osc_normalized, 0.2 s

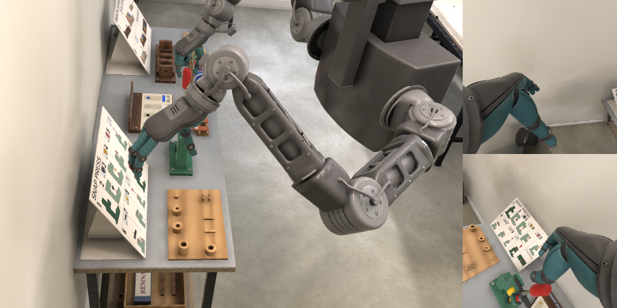R 330 -441 408, 0 0 -100, 99 12 0, 25, tips 15 19 124, 15 75 126, 7 44 74, -10 41 66. L 633 159 642, 0 0 -100, -100 0 0, 96, tips 15 12 123, 21 -106 124, 4 -106 125, -13 -107 122. Base. Camera 911 862 1319, -39 -65 -65, -90 42 12

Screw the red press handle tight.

[0.069, 0.189, 0.036, 0.000, 0.000, 0.000, 0.48, 0.000, 0.000, 0.000, 0.000, 0.000, 0.000, 0.000, 0.000, 0.000, 0.000, 0.000, 0.000, 0.000, 0.000, 0.000, 0.000, 0.000, 0.000, -1.00, 0.000, 0.000, 0.000, 0.000, 0.000, 0.000, 0.000, 0.000, 0.000, 0.000, 0.000, 0.000, 0.000, 0.000, 0.000]
